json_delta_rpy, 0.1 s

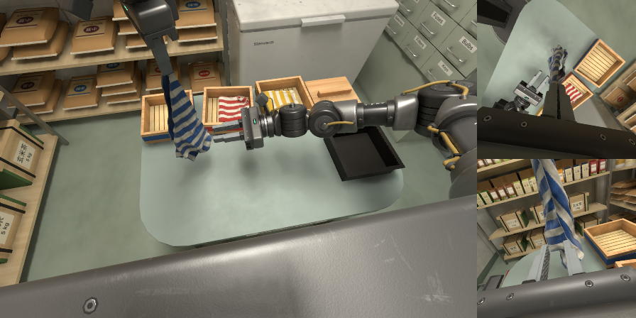R 479 -21 190, 9 98 -16, 100 -9 0, 25. L 489 60 412, 0 0 -100, 93 37 0, 2. Camera 115 -13 686, 48 -9 -87, -18 -98 0

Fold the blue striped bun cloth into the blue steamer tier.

{"right": {"position": {"x": -0.6, "y": -2.9, "z": -1.0}, "rotation": {"roll": 0.2, "pitch": 0.0, "yaw": 0.3}, "grip": 0.20}, "left": {"position": {"x": 0.4, "y": 0.0, "z": -0.3}, "rotation": {"roll": 0.0, "pitch": 0.0, "yaw": 7.4}, "grip": 0.00}}
